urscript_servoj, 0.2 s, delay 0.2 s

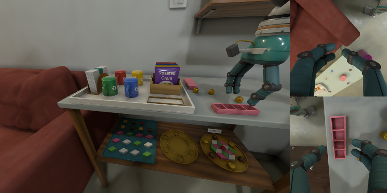R joints 13 92 4 128 88 -85 65, 342 -383 65, -1 0 -100, 92 -39 -1, 53, tips 0 -36 146, 12 35 147, -12 35 147. L joints 64 101 -28 111 104 -97 48, 419 401 206, 1 0 -100, -97 -24 -1, 13, tips 0 16 146, 12 -14 147, -12 -14 147. Torso joints 415. Base. Head -18 28. Camera 187 -28 194, 84 -27 -47, -31 -95 0
servoj([0.2355, 1.6137, 0.0670, 2.2403, 1.5343, -1.4840, 1.1423]) # right
rq_move(147) # right
set_thumb([0.000, -0.036, 0.146]) # right
set_index([0.012, 0.035, 0.147]) # right
set_middle([-0.012, 0.035, 0.147]) # right
servoj([1.1256, 1.7577, -0.4868, 1.9449, 1.8196, -1.6896, 0.8452]) # left
rq_move(229) # left
set_thumb([0.000, 0.016, 0.146]) # left
set_index([0.012, -0.014, 0.147]) # left
set_middle([-0.012, -0.014, 0.147]) # left
set_torso([0.415])
set_base([0.000, 0.000, 0.0000])
set_head([-0.3158, 0.4891])

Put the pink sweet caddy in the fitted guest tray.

servoj([0.2704, 1.5784, -0.0267, 2.2351, 1.4670, -1.4577, 1.1483]) # right
rq_move(146) # right
set_base([0.000, 0.000, -0.0001])
